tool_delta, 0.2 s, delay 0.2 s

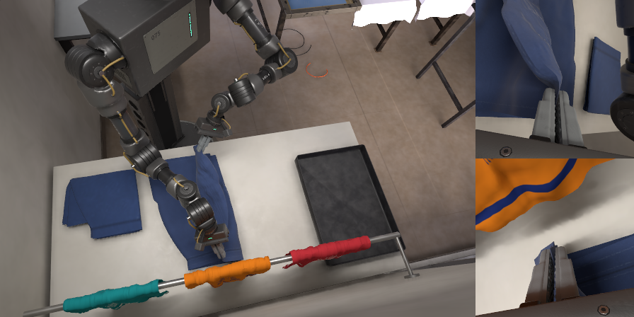R 19 1174 135, 37 74 -57, -93 34 -15, 4. L -69 1091 517, -39 74 -54, -83 -54 -14, 3. Base. Camera 2089, 6 91 40, 100 -7 0

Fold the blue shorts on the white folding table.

R476445506506496494497 L498478481504505493499 B500500459
